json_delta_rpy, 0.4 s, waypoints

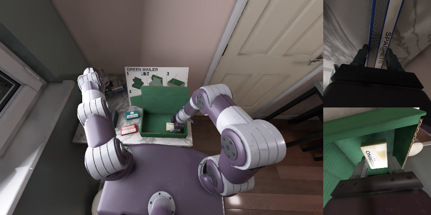R 343 -26 839, -5 31 -95, -100 -9 2, 54. L 572 472 843, 15 7 -99, 88 45 17, 54. Base. Camera 12 11 1642, 50 6 -86, 12 -99 0

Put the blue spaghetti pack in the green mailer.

{"right": {"position": {"x": -1.4, "y": -1.0, "z": -33.7}, "rotation": {"roll": 0.0, "pitch": -0.4, "yaw": -0.3}, "grip": 0.47}, "left": {"position": {"x": -60.2, "y": -3.1, "z": 61.3}, "rotation": {"roll": 0.1, "pitch": 0.6, "yaw": 0.0}, "grip": 0.46}, "base": {"forward": 0.0, "left": 0.3, "turn_left": 0.0}}
